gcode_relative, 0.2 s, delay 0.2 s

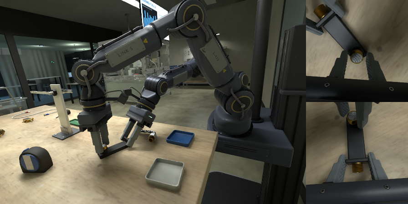R 367 498 20, 26 60 -76, 92 -40 0, 40. L 400 574 37, 0 0 -100, -41 91 0, 34. Camera 46 824 267, 51 -82 -26, -86 -51 -8

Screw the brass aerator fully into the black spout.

T1 G91 G1 X0.0 Y0.0 Z0.0 A0.0 B0.0 C0.0 S25.0
T2 G91 G1 X-0.9 Y-0.4 Z0.8 A-0.1 B0.1 C-1.5 S12.7
